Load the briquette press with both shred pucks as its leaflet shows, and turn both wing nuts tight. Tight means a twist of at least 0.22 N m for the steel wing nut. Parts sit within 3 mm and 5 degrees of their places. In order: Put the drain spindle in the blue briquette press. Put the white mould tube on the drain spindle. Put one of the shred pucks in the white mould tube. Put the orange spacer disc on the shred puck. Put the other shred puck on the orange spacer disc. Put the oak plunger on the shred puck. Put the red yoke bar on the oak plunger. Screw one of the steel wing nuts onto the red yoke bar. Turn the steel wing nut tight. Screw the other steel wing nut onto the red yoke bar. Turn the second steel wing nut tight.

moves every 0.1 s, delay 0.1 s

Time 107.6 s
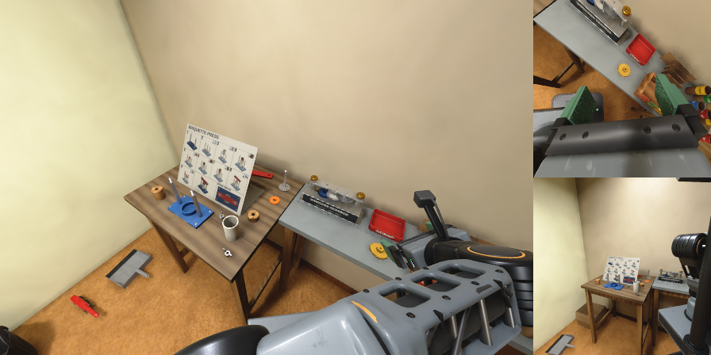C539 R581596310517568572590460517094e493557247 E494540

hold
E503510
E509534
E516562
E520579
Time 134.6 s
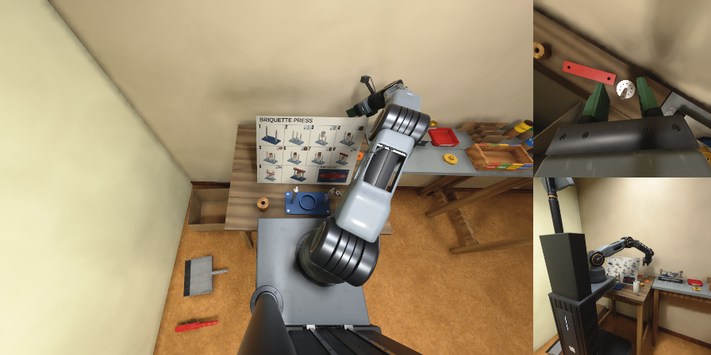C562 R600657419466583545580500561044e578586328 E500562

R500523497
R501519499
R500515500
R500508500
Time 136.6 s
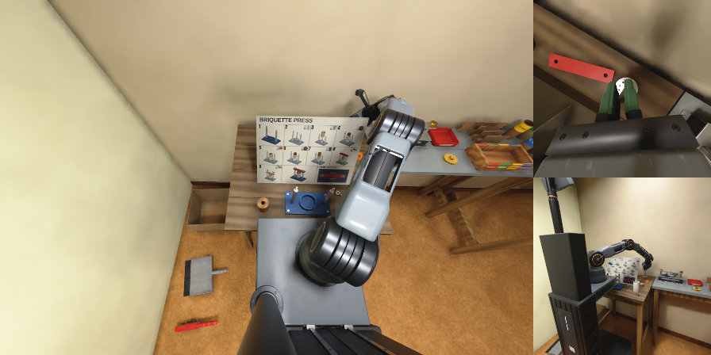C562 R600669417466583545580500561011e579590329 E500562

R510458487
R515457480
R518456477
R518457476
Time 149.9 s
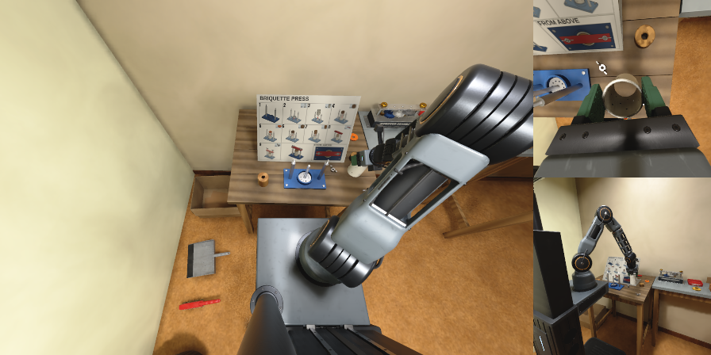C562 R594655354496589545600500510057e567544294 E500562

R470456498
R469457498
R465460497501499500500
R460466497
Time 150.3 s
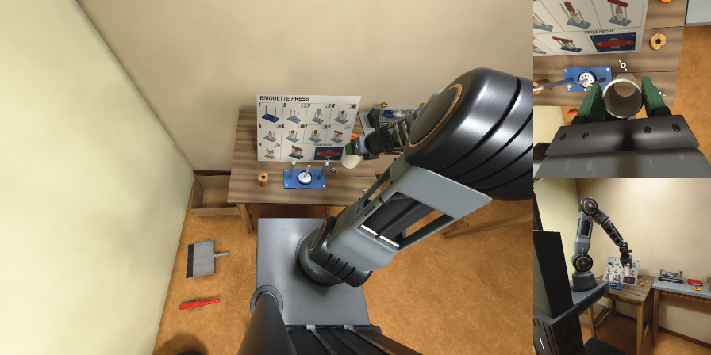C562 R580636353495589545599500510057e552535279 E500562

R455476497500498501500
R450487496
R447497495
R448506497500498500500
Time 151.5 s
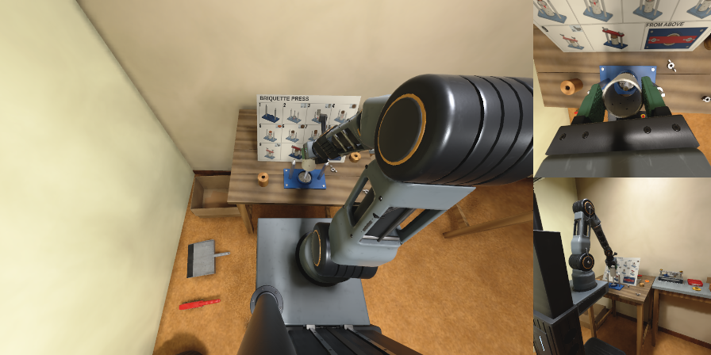C562 R543647354493589545599500514057e543535279 E500562

R500513499
R501513499499500500500
R500513499
R500513499
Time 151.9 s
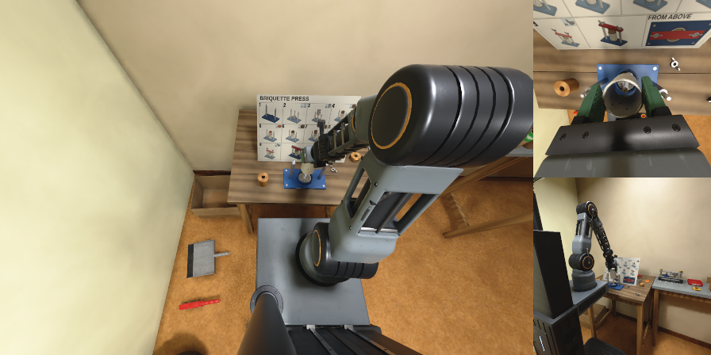C562 R543652354493589545599501514057e543536285 E500562

R500513499
R500513499
R500515500
R499517500
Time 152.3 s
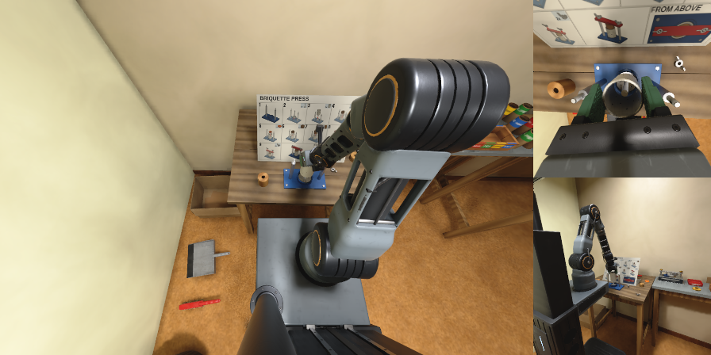C562 R543658354493589545599500514057e544538292 E500562

R500516500
R500514499
R500508499
R500502500
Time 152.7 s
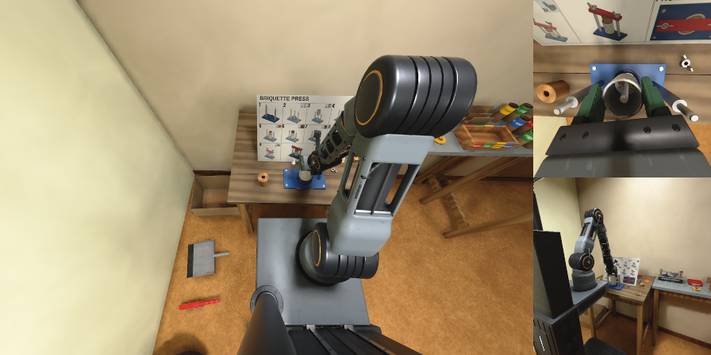C562 R543665354494589545599500514057e544542299 E500562

hold
hold
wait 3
R501505500
R502510500
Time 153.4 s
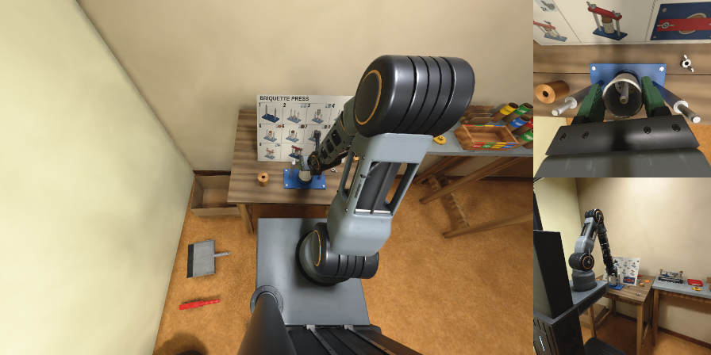C562 R543665354494589546599500514057e544542300 E500562

R501511500
R500510500
R500506500
hold
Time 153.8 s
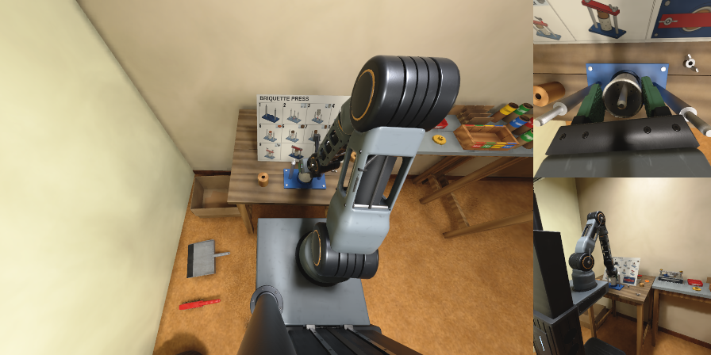C562 R544670354494589546599500513057e545545305 E500562

hold
R500500500500500500511
hold
hold
hold
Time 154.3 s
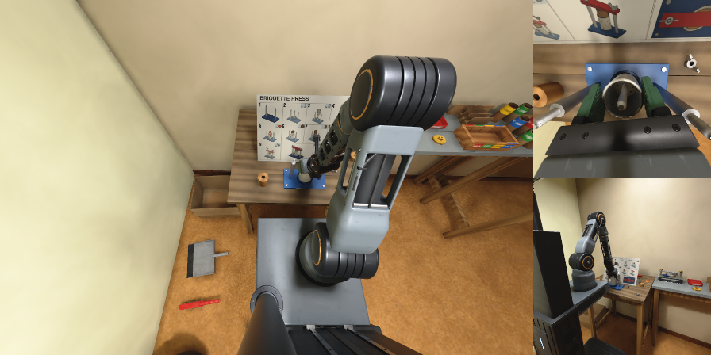C562 R544670354494589546599500514057e545545305 E500562

hold
hold
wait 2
R501485502501499501500
R503470506502498501500
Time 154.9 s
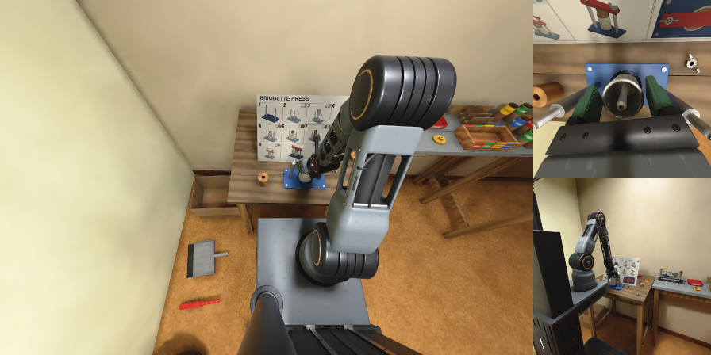C562 R543669354493589546599500514068e545545305 E500562

R508464515507497501500
R514466526511495502500
R522470530511495503500
R531475527509498503500
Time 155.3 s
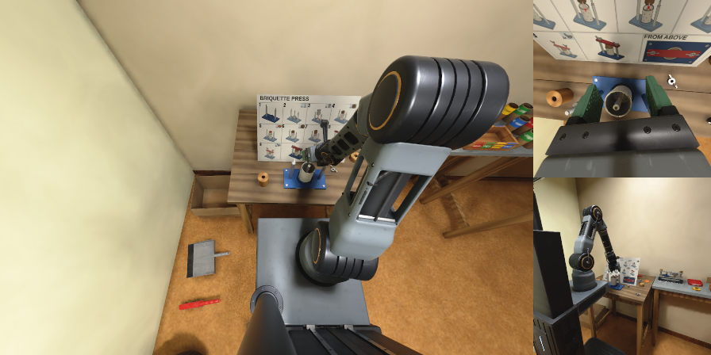C562 R548654362488582555598501520068e546539294 E500562

R541488517503504501500
R548501506497508500500
R551509500494511500500
R552512498492512499500
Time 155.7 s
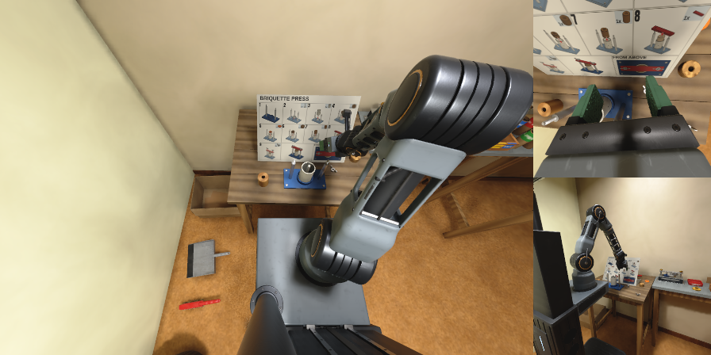C562 R567651368490581557599503513068e553540294 E500562

R551514500492512498500
R549516504494511498500
R545520510496508498500
R541523517497504499500
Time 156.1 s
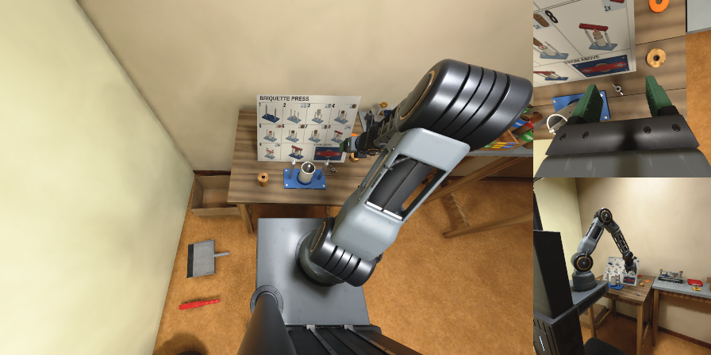C562 R589657369501587549600502496068e562545300 E500562

R536526524499501499500
R530528528501499499500
R523527526501498499500
R517525520
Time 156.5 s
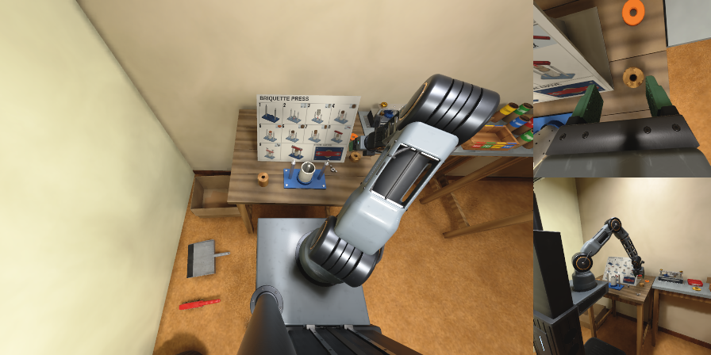C562 R605669379502588548600501495068e573557310 E500562

R509520511501499500500
R502516504
R499509502
R499503501
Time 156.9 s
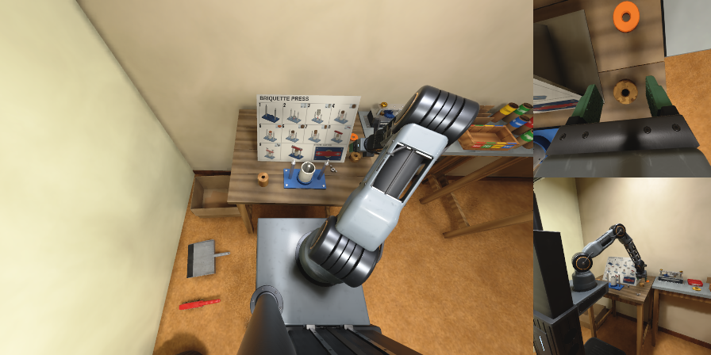C562 R608677383501587549600501496068e578566316 E500562

hold
hold
hold
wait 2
R500512499500500500494
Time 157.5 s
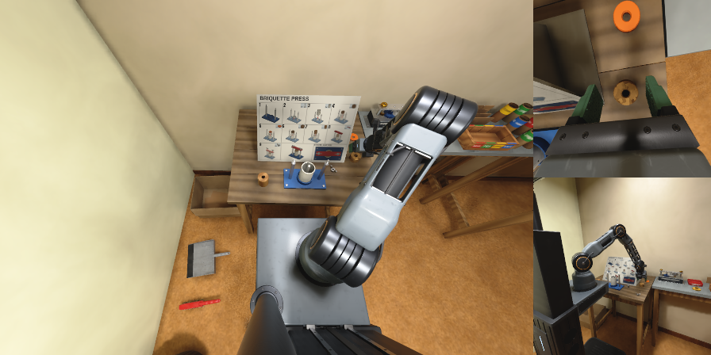C562 R608677383501587549600500496068e578567316 E500562

R500523499
R500523499
R500516500500500499500
R500508500
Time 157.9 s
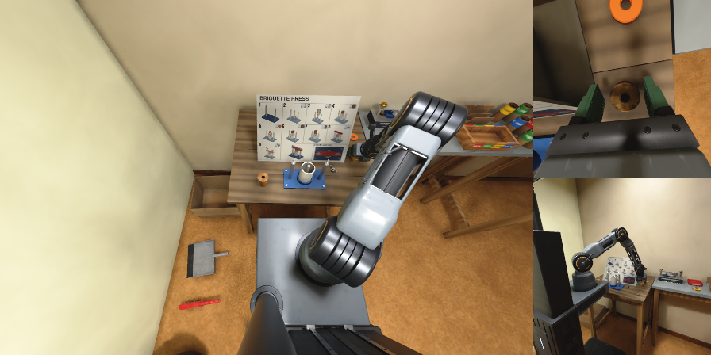C562 R608686383501587549600500496062e580571319 E500562

R500503500
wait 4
R500500500500500500477
hold
hold
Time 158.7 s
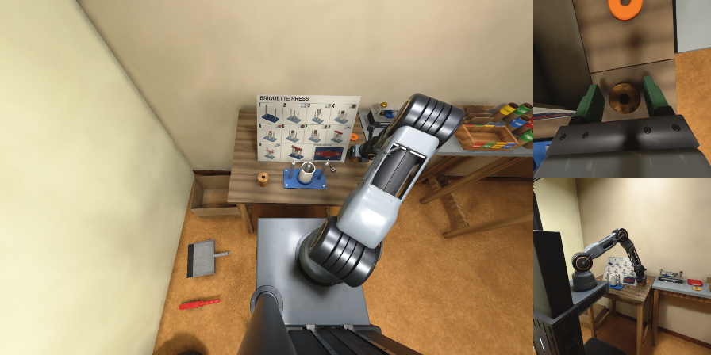C562 R608687383502587549600500496062e580573320 E500562

hold
hold
hold
hold
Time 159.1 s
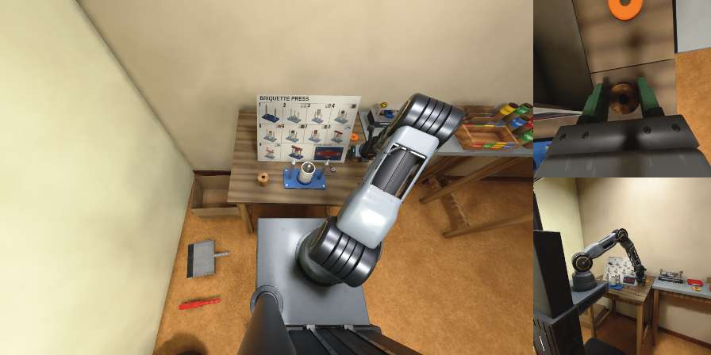C562 R608687383502587549600500496046e580573320 E500562

hold
R500499500500500500492
hold
R500500500
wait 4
R500484498
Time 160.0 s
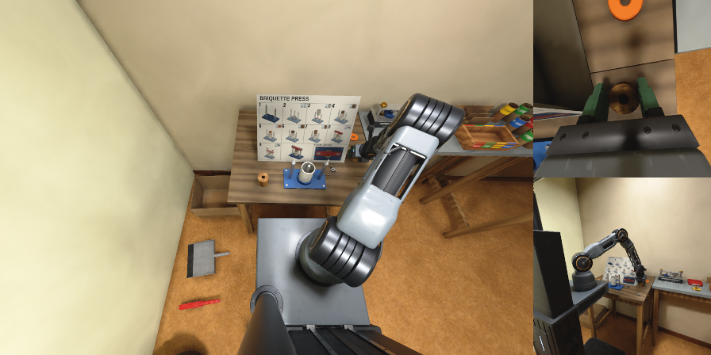C562 R608687383502587549600500496046e580573320 E500562

R500467494
R499458485
R498457479
R491457479
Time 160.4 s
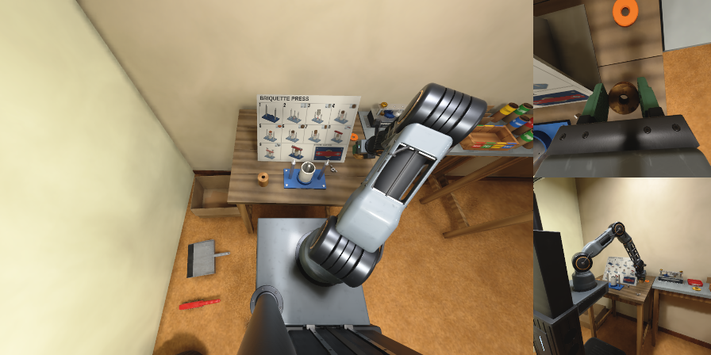C562 R608673378502587549600499496046e578564314 E500562

R481460483500499501500
R468469492500497500500
R458478501500496500500
R452484507500495500500
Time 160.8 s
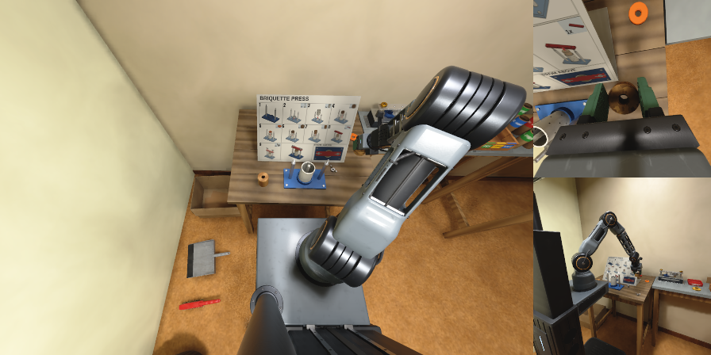C562 R597657373501587549600499499046e569550303 E500562

R451488508500495501500
R451489505500495501500
R450490499500495500500
R451492490500495500500
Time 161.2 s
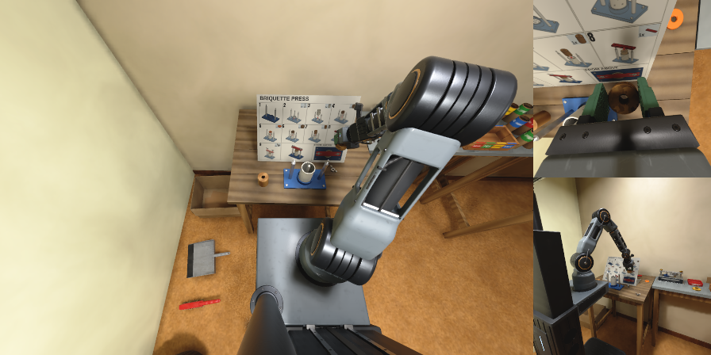C562 R576651375497587549600500506046e558544300 E500562

R454495482500495501500
R458497474500494501500
R461499468500494500500
R463500465500495500500
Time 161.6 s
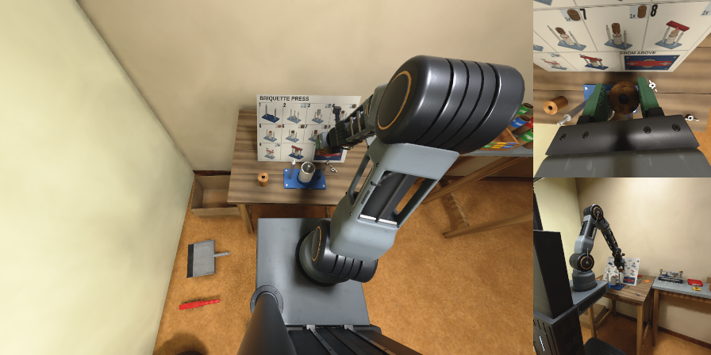C562 R555649366493587549599500514046e549539293 E500562

R467502467499495501500
R478506478499496501500
R490510491
R498510498
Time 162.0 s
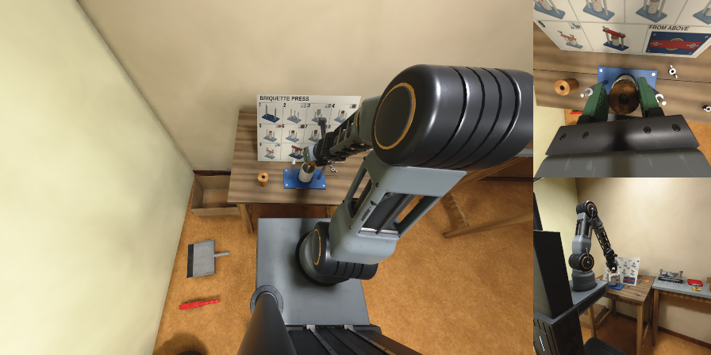C562 R543651355490587549598500520046e544536285 E500562

R500507499
hold
R500501500
hold
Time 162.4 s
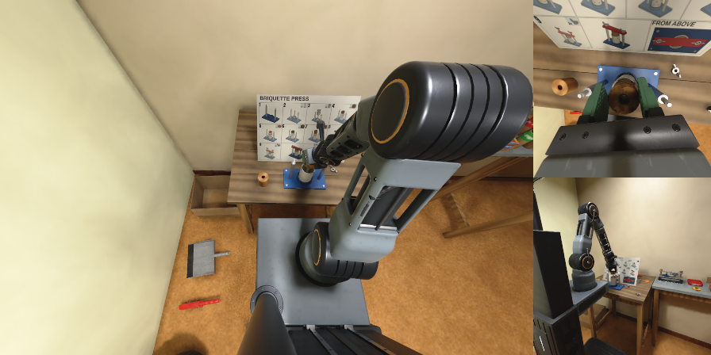C562 R543653355490587549598500520046e544537287 E500562

hold
hold
R500502500
R500504500
R500505499500500499500
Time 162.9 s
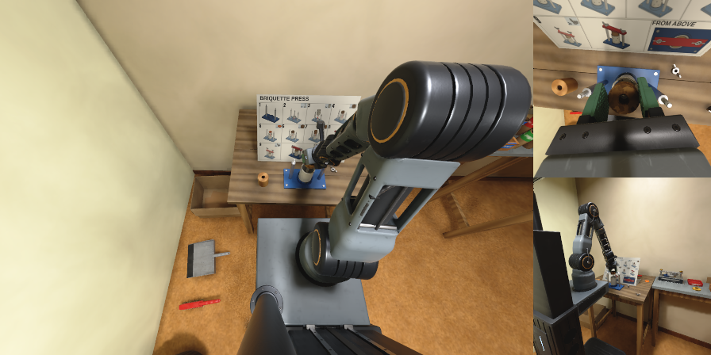C562 R543654355490587549598500520046e544537288 E500562

R500506499
R499508500
R499510500
R500512500
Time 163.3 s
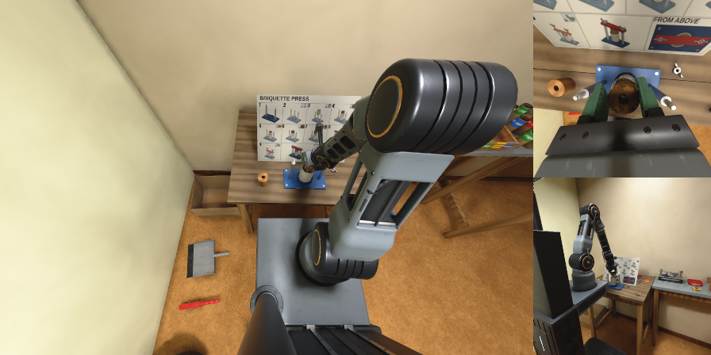C562 R543656355491587549598499520046e544538291 E500562

R500514500
R500514500
R500513500
R500508499
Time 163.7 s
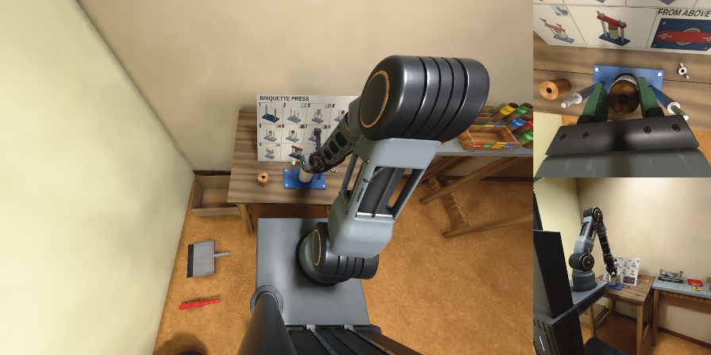C562 R543662355491587549598499520046e545541298 E500562

hold
hold
hold
R500500501500500500512
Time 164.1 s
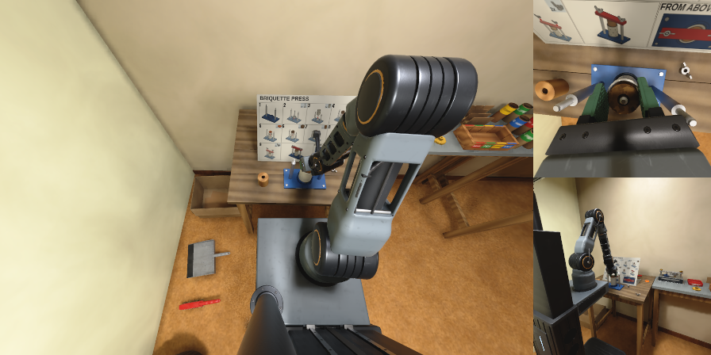C562 R543664355491587549598499520046e545542300 E500562

hold
R500500500
hold
hold
hold
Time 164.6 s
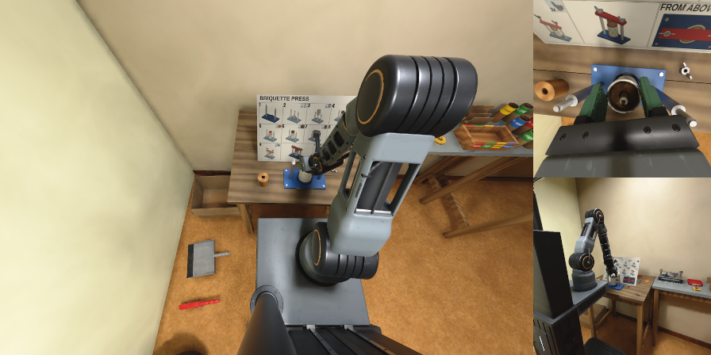C562 R543664355491587549598499520056e545542300 E500562

hold
hold
R501486500500500500512
R501473501
R502472500
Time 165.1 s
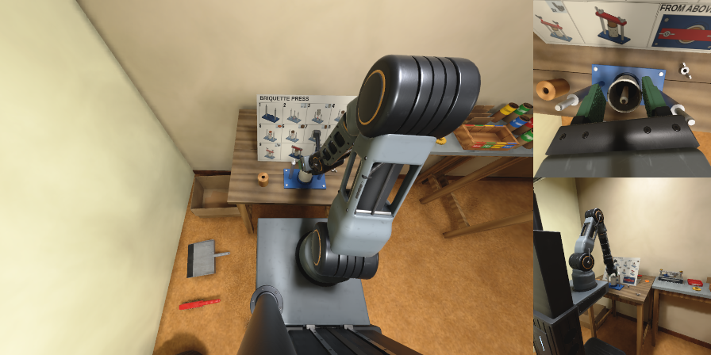C562 R543662355491587549598499520058e545541297 E500562

R504478502
R507482503
R509483503
R513483504501500500500
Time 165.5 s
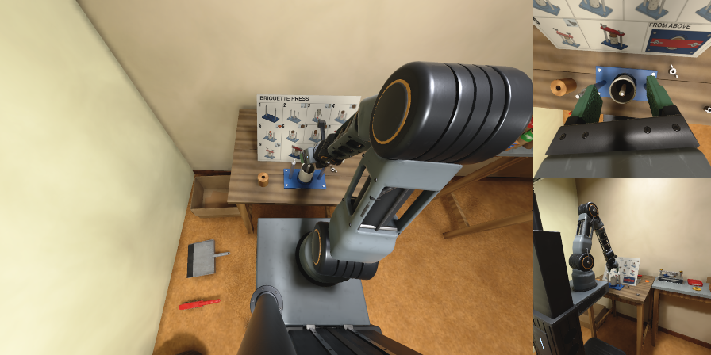C562 R545652355491587549598499520070e544536286 E500562

R519485505
R532488508
R544492510500499501500
R550496512
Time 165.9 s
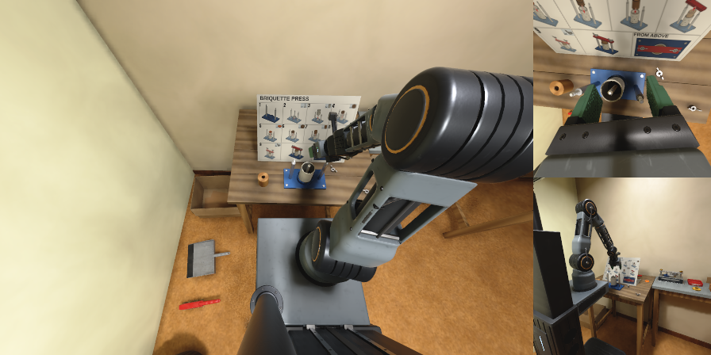C562 R554645357491587549598499520070e546535282 E500562

R551500513501499500500
R549502515
R548503518501500500500
R546504523
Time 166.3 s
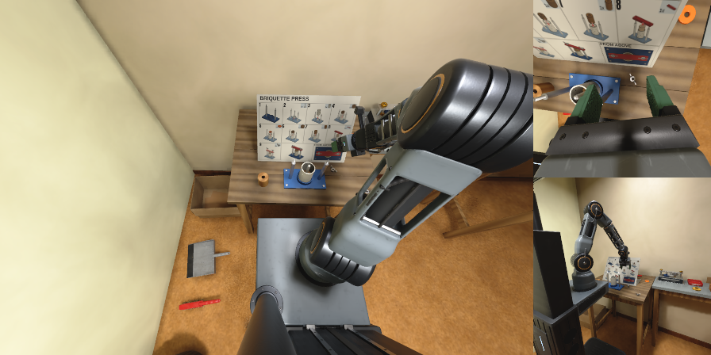C562 R577644363489586550598500522070e555538288 E500562

R544506528501500500500
R541507533501499500500
R537508536
R533510539501500500500
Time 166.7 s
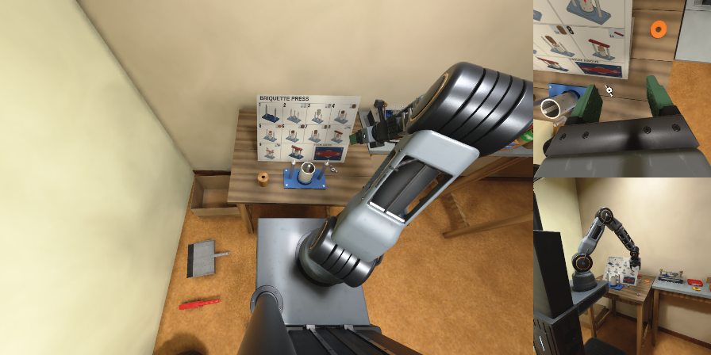C562 R596647375488586550597501523070e567546299 E500562

R530511542502500500500
R527514543
R524517543501500500500
R517524542
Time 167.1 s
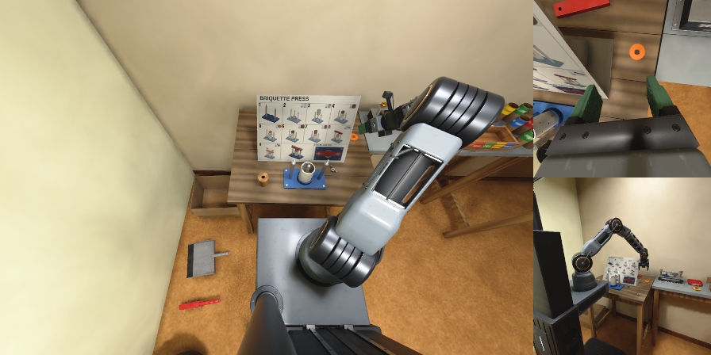C562 R610652392487585551597501523070e576560311 E500562

R510532540
R501538536502500500500
R495541531
R493539524
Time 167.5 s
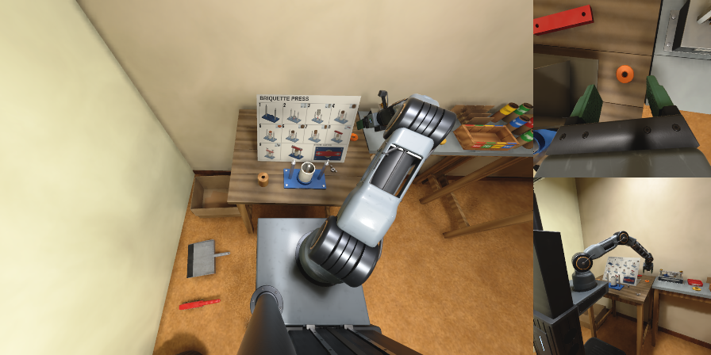C562 R616665409487585551597501524070e582580323 E500562

R493534518
R495526511
R497518505
R499509501
